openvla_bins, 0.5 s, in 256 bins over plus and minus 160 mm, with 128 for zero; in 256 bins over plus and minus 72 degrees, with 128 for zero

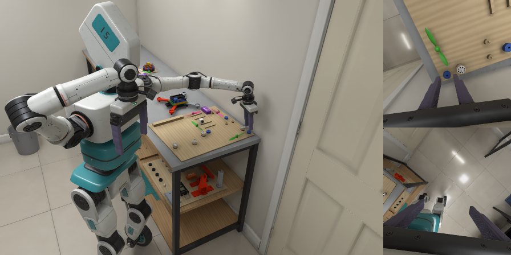R -207 45 1057, -3 84 54, -46 47 -75, 128. L 340 -9 1799, 13 80 58, -33 -52 79, 36. Base. Camera 1020, 3 -84 -54

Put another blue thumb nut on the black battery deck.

128 128 128 128 128 128 255 131 146 140 128 129 129 72 128 128 128
